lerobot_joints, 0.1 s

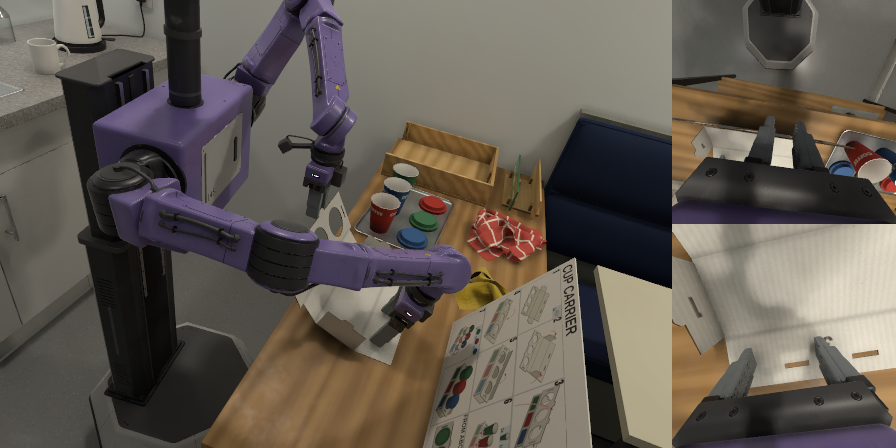R joints 97 17 64 62 90 106 -168, 537 -104 18, -36 5 -93, 13 99 0, 82. L joints 156 13 51 121 -10 -70 75, 331 31 172, -4 1 -100, 13 99 1, 27. Torso joints 667. Base. Camera 473 -804 739, -9 81 -58, 96 22 15
{"right_j1.pos": 96.8, "right_j2.pos": 16.8, "right_j3.pos": 64.0, "right_j4.pos": 62.1, "right_j5.pos": 90.4, "right_j6.pos": 105.5, "right_j7.pos": -167.8, "right_grip.pos": 87, "left_j1.pos": 156.2, "left_j2.pos": 12.9, "left_j3.pos": 50.8, "left_j4.pos": 120.6, "left_j5.pos": -10.2, "left_j6.pos": -69.6, "left_j7.pos": 75.3, "left_grip.pos": 29, "t1.pos": 667.0, "forward.pos": 0.0, "left.pos": 0.0, "turn_left.pos": 0.0}

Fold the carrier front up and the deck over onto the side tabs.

{"right_j1.pos": 95.4, "right_j2.pos": 16.4, "right_j3.pos": 63.9, "right_j4.pos": 61.1, "right_j5.pos": 90.7, "right_j6.pos": 105.1, "right_j7.pos": -167.9, "right_grip.pos": 87, "left_j1.pos": 150.0, "left_j2.pos": 10.5, "left_j3.pos": 49.3, "left_j4.pos": 106.6, "left_j5.pos": -9.0, "left_j6.pos": -77.0, "left_j7.pos": 72.1, "left_grip.pos": 1, "t1.pos": 666.4, "forward.pos": 0.0, "left.pos": 0.0, "turn_left.pos": 0.0}
